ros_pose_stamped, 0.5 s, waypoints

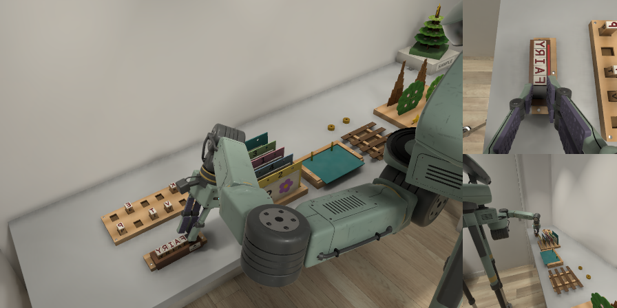R 650 219 56, 17 47 -87, 94 -34 0, 21. Base. Camera 115 677 814, 51 -61 -61, -79 -60 -6
pose: {position: {x: 0.6502, y: 0.2188, z: 0.0558}, orientation: {x: -0.790, y: -0.556, z: -0.211, w: 0.150}}
gripper: {position: 0.0206}
base: {forward: 0.0000, left: 0.0000, turn_left: 0.000}

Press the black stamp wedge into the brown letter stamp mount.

pose: {position: {x: 0.6501, y: 0.2187, z: 0.0534}, orientation: {x: -0.790, y: -0.555, z: -0.212, w: 0.150}}
gripper: {position: 0.0094}
base: {forward: -0.0001, left: -0.0001, turn_left: 0.000}
